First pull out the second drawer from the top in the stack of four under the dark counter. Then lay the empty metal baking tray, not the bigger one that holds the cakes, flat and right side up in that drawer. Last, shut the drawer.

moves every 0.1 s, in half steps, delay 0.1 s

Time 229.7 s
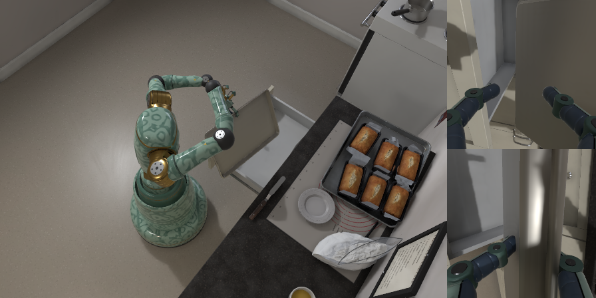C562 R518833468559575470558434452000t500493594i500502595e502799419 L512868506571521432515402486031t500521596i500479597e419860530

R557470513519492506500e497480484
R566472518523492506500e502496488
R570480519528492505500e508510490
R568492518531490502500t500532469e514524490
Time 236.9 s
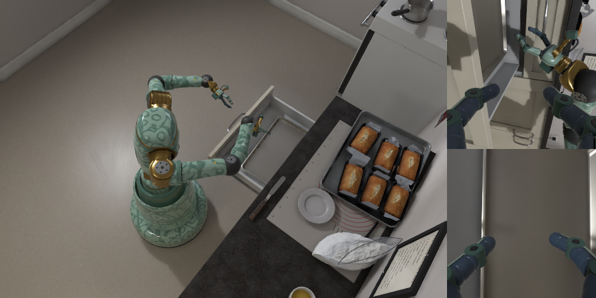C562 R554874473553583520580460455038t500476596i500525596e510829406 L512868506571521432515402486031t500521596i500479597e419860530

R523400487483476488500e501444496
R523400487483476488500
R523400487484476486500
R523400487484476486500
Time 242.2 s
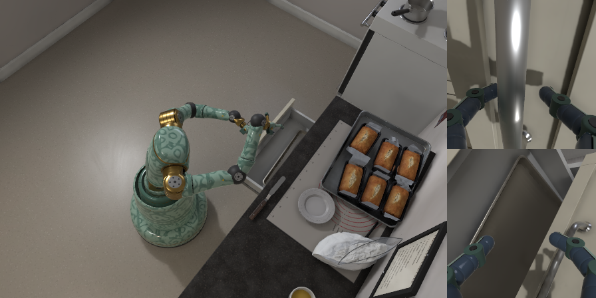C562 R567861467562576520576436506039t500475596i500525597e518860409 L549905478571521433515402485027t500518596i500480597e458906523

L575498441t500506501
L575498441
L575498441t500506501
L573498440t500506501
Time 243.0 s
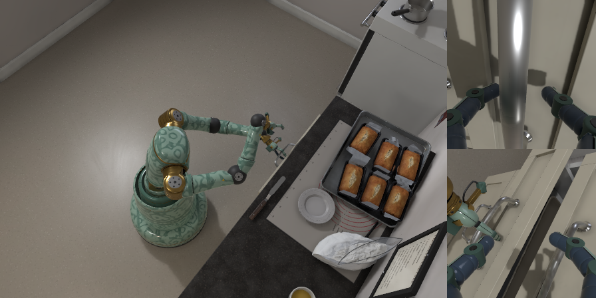C562 R568861467562576520576436506039t500475596i500525597e518860409 L583905452571521432515402485029t500521596i500480597e490902497

L533498471
L525498477
L521498482
L518498483t500503501
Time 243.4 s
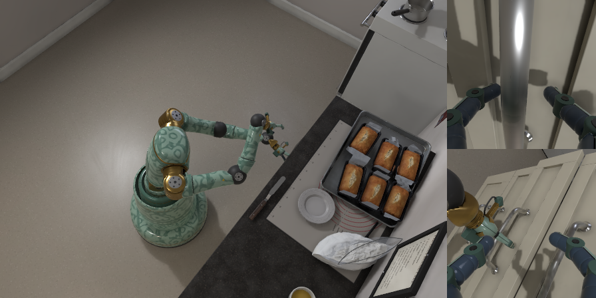C562 R567861467562576520576436506039t500475596i500525597e518860409 L591905446571521432514402485031t500522597i500480597e497896488

L511498487
L504498493t500497500
L502498494499498502500
Lt500497500
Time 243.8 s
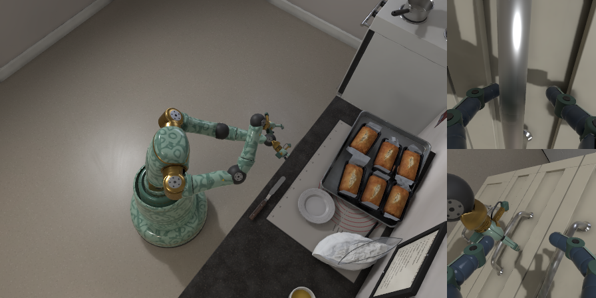C562 R567861467562576520576436506039t500475596i500525597e518860409 L593905444571520432514402485032t500523597i500480597e500892483

Lt500497500
L499502497t500497500
R499498497 Lt500497500
L499500497t500497500
Lt500498500i500498500
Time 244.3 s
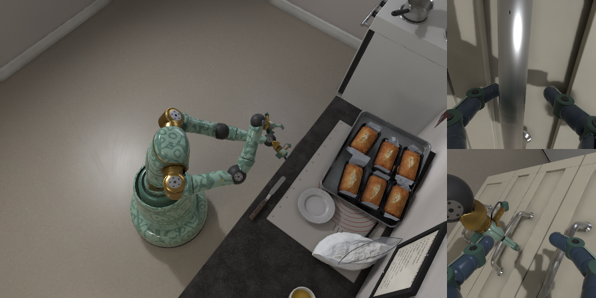C562 R567861467562576520577436506039t500475596i500525597e518860409 L594905444571520433514402486030t500521596i500480597e500892483

L493500502
L484500509t500501501i500497500
L470496520500500500500t500503500
L456494530t500505500i500497500
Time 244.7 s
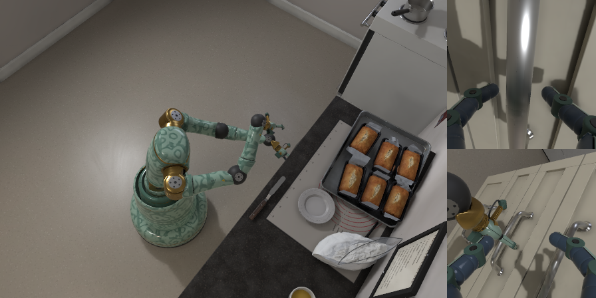C562 R568861467562576520577436506039t500475596i500525597e518860409 L593905444571521433515402486031t500520596i500479597e499894484

R496498499 L450494536
L446492537t500504500i500496500
L442486540t500503500
L442482542t500503500i500497500
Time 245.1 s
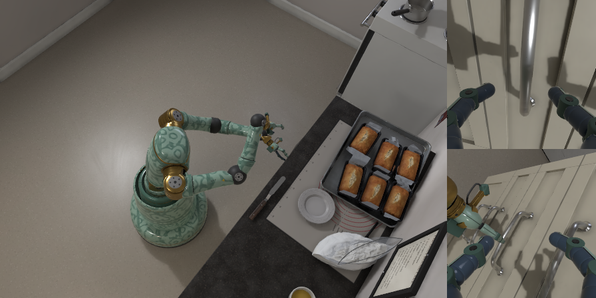C562 R567861467562576520576436506039t500475596i500525597e518860409 L581904453571521433515402486040t500526596i500475597e491901497

L445478539
L449478533e464510539
L462484525
L476488515
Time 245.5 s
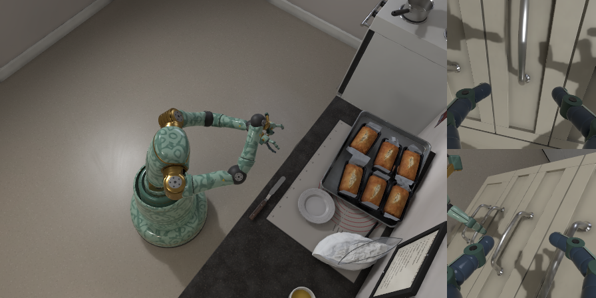C562 R567861467562576520576436506039t500475596i500525597e518860409 L571901461571521433515402486044t500528596i500473597e481904509

L487492506
L494498500
hold
hold
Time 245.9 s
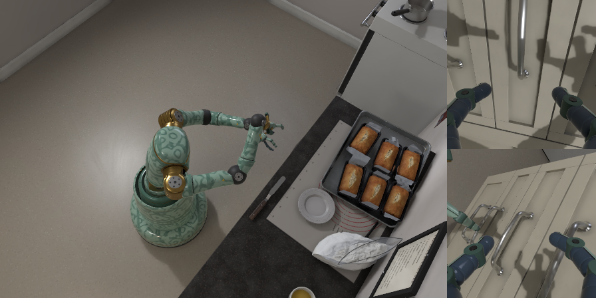C562 R567861467562576520576436506039t500475596i500525597e518860409 L568899463571521433515402486044t500528596i500473597e478905511

hold
hold
hold
hold
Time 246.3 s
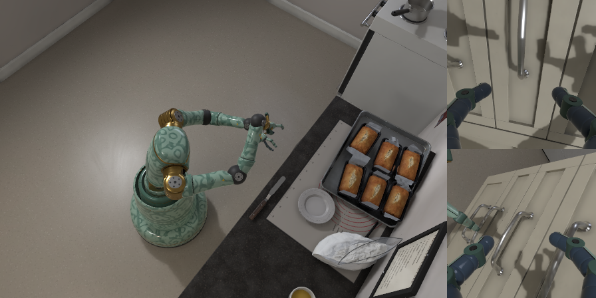C562 R567861467562576520576436506039t500475596i500525597e518860409 L568899463571521433515402486044t500528596i500473597e479905511

hold
hold
hold
hold
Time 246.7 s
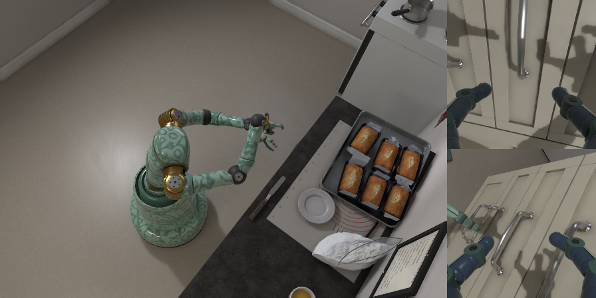C562 R567861467562576520576436506039t500475596i500525597e518860409 L568899463571521433515402486044t500528596i500473597e479905511

done
